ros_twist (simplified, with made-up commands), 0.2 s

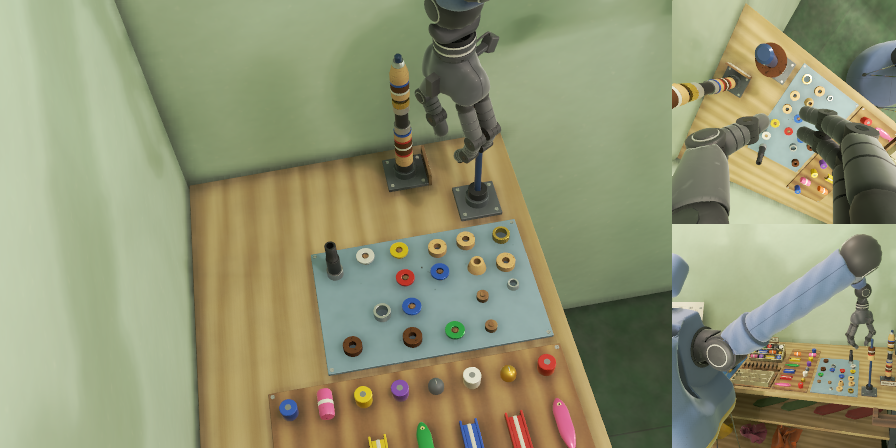R 565 -675 243, -1 0 -100, -58 82 1, 37, tips 0 -31 176, 15 29 178, -15 29 178. Base. Camera 696 201 1220, 5 -60 -80, -99 6 -11

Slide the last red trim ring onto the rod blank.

twist: {linear: {x: 0.047, y: 0.052, z: -0.080}, angular: {x: 0.01, y: 0.01, z: -0.72}}
gripper: {position: 0.038}
thumb: {thumb_x: 0.000, thumb_y: 0.000, thumb_z: 0.000}
index: {index_x: 0.000, index_y: 0.000, index_z: 0.000}
middle: {middle_x: 0.000, middle_y: 0.000, middle_z: 0.000}
cmd_vel: {linear: {x: 0.000, y: 0.000}, angular: {z: 0.00}}
